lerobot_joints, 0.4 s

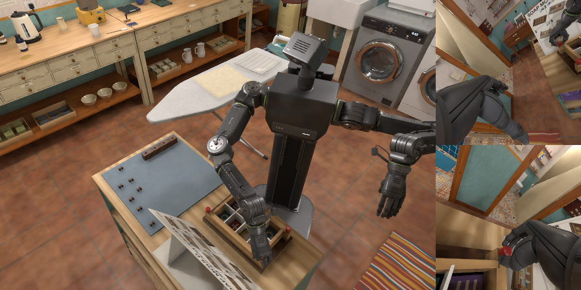R joints 72 13 -75 65 60 -54 16, 649 26 921, 2 1 -100, 80 60 2, 17, tips 13 24 104, 20 53 105, 5 54 104, -9 36 47, -18 35 43. L joints 148 90 -124 130 81 -80 40, 419 343 1117, 0 0 -100, -100 0 0, 81, tips 13 10 103, 18 -89 104, 3 -90 105, -11 -90 102, -24 -88 86. Torso joints 726. Base. Camera 1139 77 1936, -66 -29 -70, -38 93 -2
{"right_j1.pos": 71.8, "right_j2.pos": 12.5, "right_j3.pos": -75.1, "right_j4.pos": 64.8, "right_j5.pos": 59.5, "right_j6.pos": -54.4, "right_j7.pos": 15.6, "right_grip.pos": 21, "right_thumb_x.pos": 12.8, "right_thumb_y.pos": 23.9, "right_thumb_z.pos": 104.3, "right_index_x.pos": 19.7, "right_index_y.pos": 52.8, "right_index_z.pos": 105.2, "right_middle_x.pos": 5.0, "right_middle_y.pos": 54.3, "right_middle_z.pos": 104.4, "right_ring_x.pos": -8.9, "right_ring_y.pos": 36.3, "right_ring_z.pos": 47.2, "right_little_x.pos": -18.5, "right_little_y.pos": 35.3, "right_little_z.pos": 43.1, "left_j1.pos": 148.2, "left_j2.pos": 90.2, "left_j3.pos": -124.5, "left_j4.pos": 129.7, "left_j5.pos": 81.3, "left_j6.pos": -79.9, "left_j7.pos": 40.3, "left_grip.pos": 100, "left_thumb_x.pos": 12.7, "left_thumb_y.pos": 10.3, "left_thumb_z.pos": 103.3, "left_index_x.pos": 17.7, "left_index_y.pos": -89.0, "left_index_z.pos": 104.3, "left_middle_x.pos": 3.3, "left_middle_y.pos": -89.5, "left_middle_z.pos": 105.3, "left_ring_x.pos": -10.5, "left_ring_y.pos": -90.1, "left_ring_z.pos": 102.1, "left_little_x.pos": -23.6, "left_little_y.pos": -87.9, "left_little_z.pos": 85.7, "t1.pos": 726.1, "forward.pos": 0.0, "left.pos": 0.0, "turn_left.pos": 0.0}

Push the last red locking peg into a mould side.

{"right_j1.pos": 78.2, "right_j2.pos": 17.5, "right_j3.pos": -71.2, "right_j4.pos": 75.3, "right_j5.pos": 63.2, "right_j6.pos": -65.2, "right_j7.pos": 18.9, "right_grip.pos": 51, "right_thumb_x.pos": 12.7, "right_thumb_y.pos": 10.8, "right_thumb_z.pos": 104.3, "right_index_x.pos": 19.8, "right_index_y.pos": 68.0, "right_index_z.pos": 105.3, "right_middle_x.pos": 5.0, "right_middle_y.pos": 68.7, "right_middle_z.pos": 105.0, "right_ring_x.pos": -8.4, "right_ring_y.pos": 33.8, "right_ring_z.pos": 50.8, "right_little_x.pos": -18.0, "right_little_y.pos": 32.8, "right_little_z.pos": 45.7, "left_j1.pos": 148.3, "left_j2.pos": 90.2, "left_j3.pos": -124.4, "left_j4.pos": 129.8, "left_j5.pos": 81.3, "left_j6.pos": -80.0, "left_j7.pos": 40.4, "left_grip.pos": 100, "left_thumb_x.pos": 12.6, "left_thumb_y.pos": 10.3, "left_thumb_z.pos": 103.3, "left_index_x.pos": 17.7, "left_index_y.pos": -89.0, "left_index_z.pos": 104.3, "left_middle_x.pos": 3.3, "left_middle_y.pos": -89.5, "left_middle_z.pos": 105.3, "left_ring_x.pos": -10.6, "left_ring_y.pos": -90.1, "left_ring_z.pos": 102.1, "left_little_x.pos": -23.6, "left_little_y.pos": -87.9, "left_little_z.pos": 85.7, "t1.pos": 726.1, "forward.pos": 0.0, "left.pos": 0.0, "turn_left.pos": 0.0}
